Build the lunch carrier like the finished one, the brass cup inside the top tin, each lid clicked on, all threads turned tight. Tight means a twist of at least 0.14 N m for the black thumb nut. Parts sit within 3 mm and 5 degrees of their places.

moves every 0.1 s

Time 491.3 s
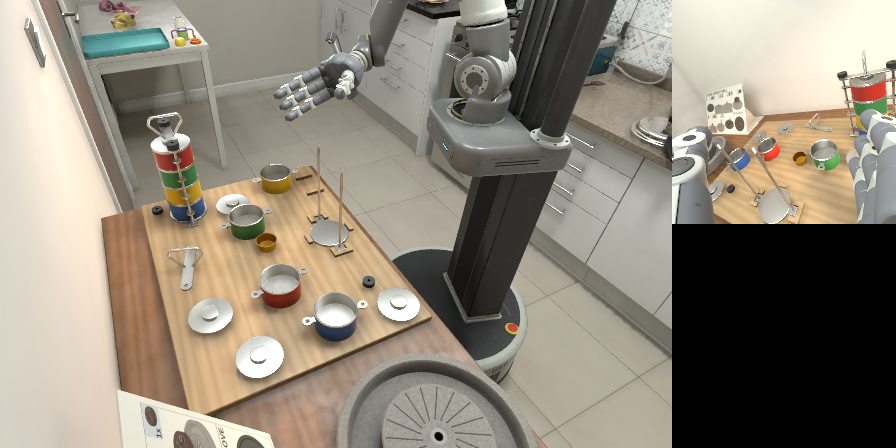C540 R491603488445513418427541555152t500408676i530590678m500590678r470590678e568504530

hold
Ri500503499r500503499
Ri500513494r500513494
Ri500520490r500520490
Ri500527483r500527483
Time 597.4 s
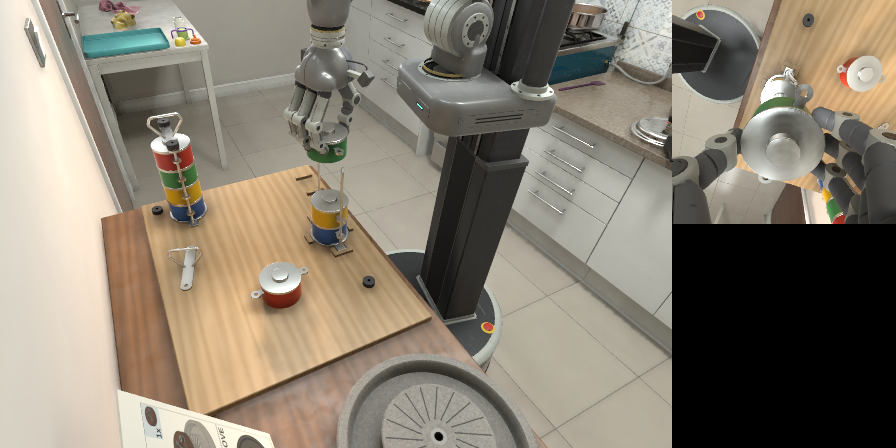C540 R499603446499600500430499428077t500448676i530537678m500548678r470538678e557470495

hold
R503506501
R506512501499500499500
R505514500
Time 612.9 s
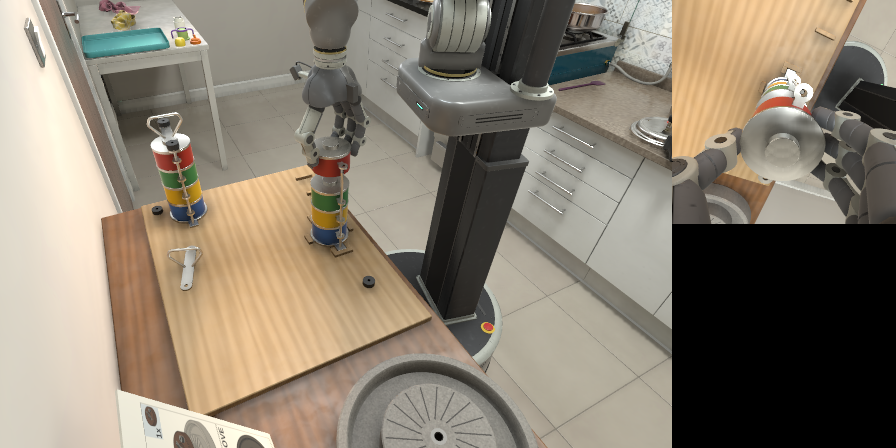C540 R502612447501600501570499571077t500448675i530537678m500548678r470538678e563472477

R500505501
R500505501
R500503500
hold
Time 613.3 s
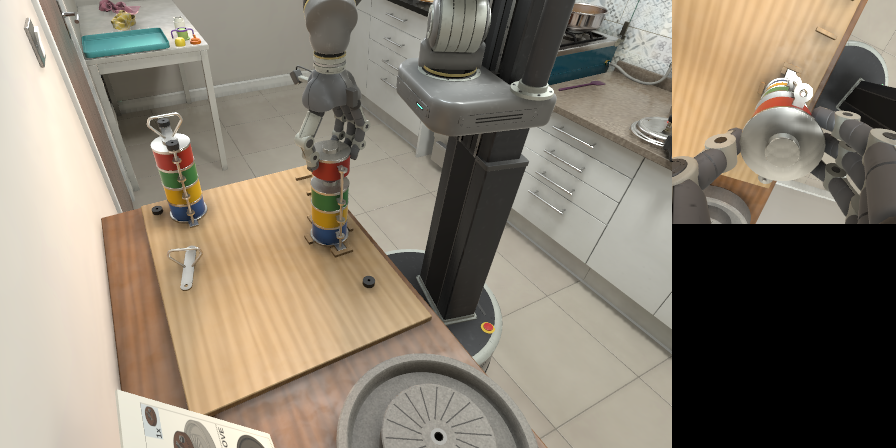C540 R502614447502600500570499571077t500447675i530537678m500548678r470537678e562473475

hold
R500507500
R500514500
R500515501
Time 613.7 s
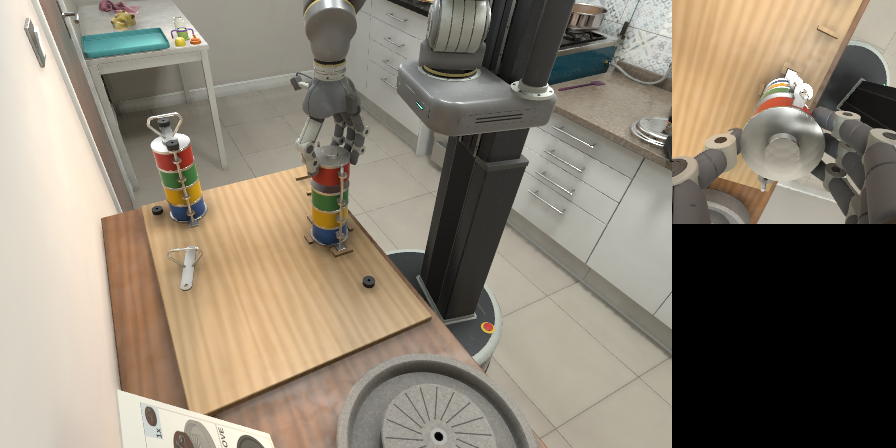C540 R502618447502600501570499571077t500447675i530537678m500548678r470537678e561474471

R501512501
R501509501
R501507500
hold
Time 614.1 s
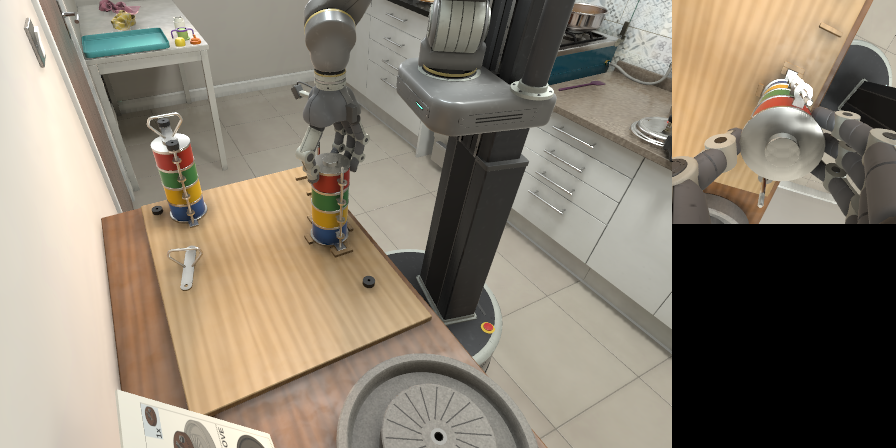C540 R502622447501600500570499571077t500447675i530537678m500548678r470537678e560476467

hold
R500500501
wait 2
R500500500500500500500t500520498i500489498m500490499r500489498
Rt500507500i500496500m500496500r500496500
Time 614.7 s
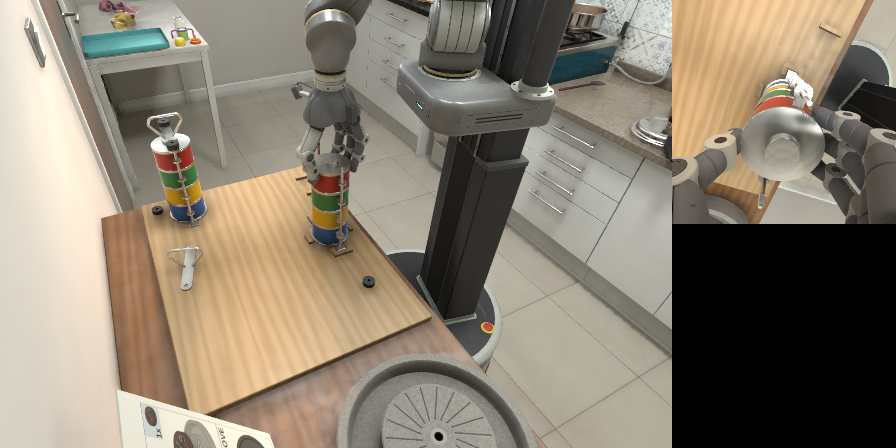C540 R502622447501600500570499571078t500447675i530537678m500548678r470538678e560476467

Rt500499500i500501500m500501500r500501500
Rt500498500i500502500m500502500r500502500
Rt500497500i500503500m500503500r500503500
Rt500496500i500504500m500504500r500504500
Rt500489500i500520500m500511500r500519500
Rt500492500i500518500m500507500r500517500
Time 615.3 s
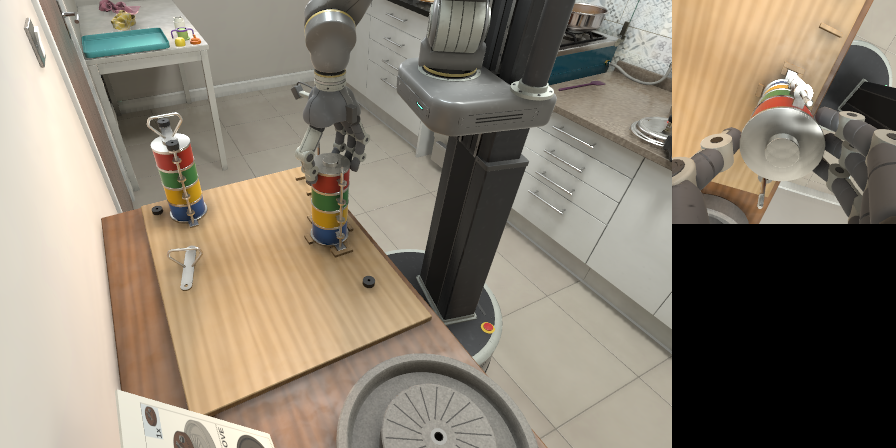C540 R502622447501600500570499571090t500441676i530545679m500554678r470546679e559476467

Rt500497500
Rt500502500
R500498500i500501500
R500489501
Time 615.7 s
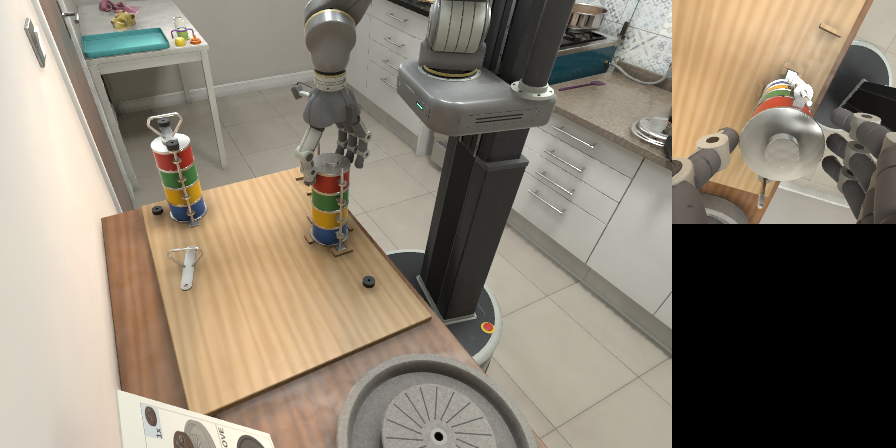C540 R502622447501600500570499571097t500438676i530558678m500558678r470558678e560476468

R500479500t500506500i500496500m500496500r500496500
R496469497500497502500t500513500i500489500m500489500r500489500
R489465492501494504500i500489500m500489500r500488500
R476471482501490507500t500509500i500488500m500488500r500488500
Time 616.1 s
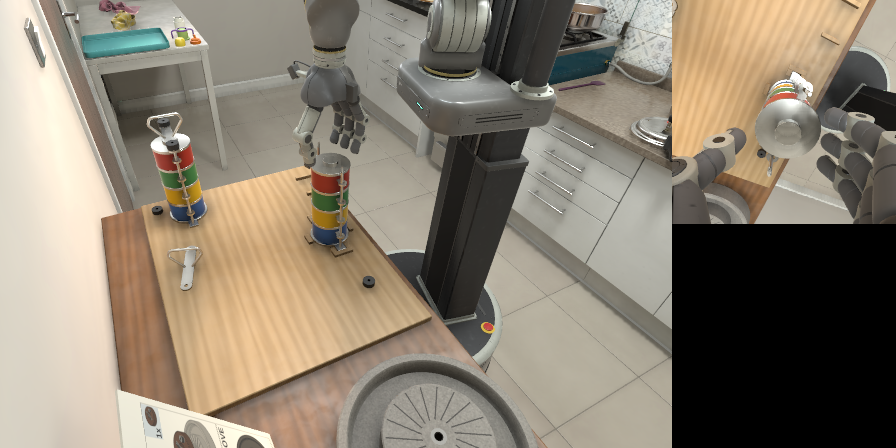C540 R499609445498600500567501574079t500448676i530550678m500550678r470549678e564472478

R465482474502486509500t500511500i500488500m500488500r500488500
R460494472503484510500t500511500i500488500m500488500r500488500
R459503474503485511500t500512500i500488500m500488500r500488500
R461510478503485511500t500512500i500487500m500487500r500487500
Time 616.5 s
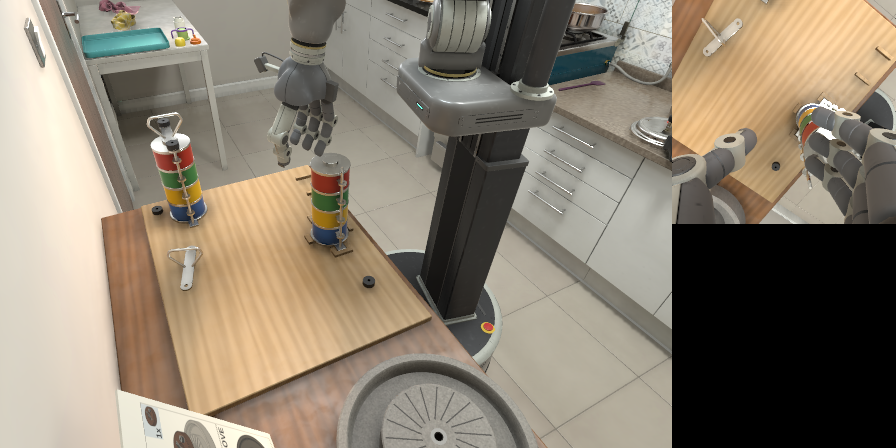C540 R483605434484599502548506587053t500459676i530536678m500536678r470535678e562475468

R463515480504484511500t500512500i500488500m500488500r500489500
R465519482504484511500t500512500i500494500m500494500r500494500
R466522483505485511500t500505500i500496500m500495500r500496500
R467525486505485512500t500505500
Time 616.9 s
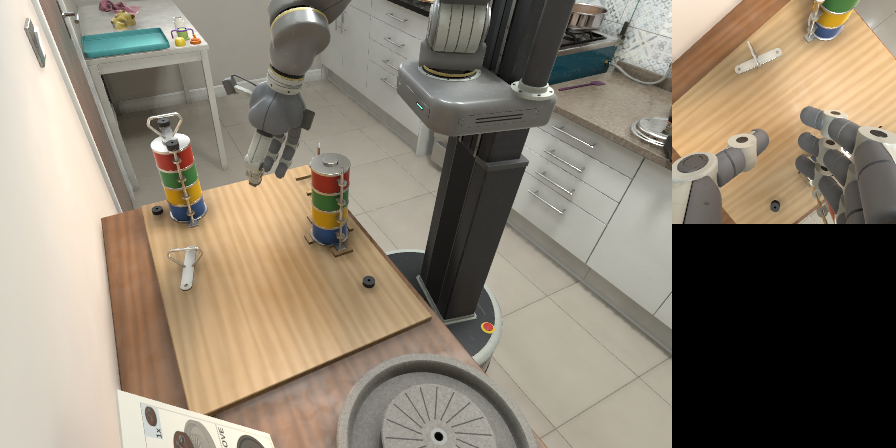C540 R466613426468595504526505597030t500472676i530525678m500525678r470525678e557484453

R467527487506485512500t500506499i500495499m500495499r500495499
R467529488506486511500t500502500i500499500m500499500r500499500
R467532488507486511500
R465535489508486511500i500501500
